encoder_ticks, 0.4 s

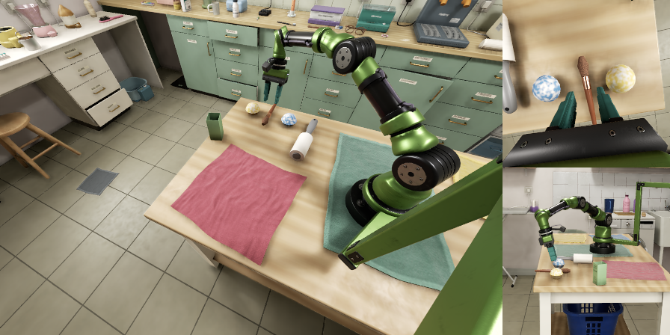R joints 11 61 2 43 -22 104 18, 554 -51 88, -13 24 -96, 88 47 0, 40. Camera 39 455 539, 48 -37 -80, -61 -79 0
2171,2737,2069,2540,1800,3234,2251,40

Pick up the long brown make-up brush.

2173,2749,2072,2552,1811,3203,2255,40
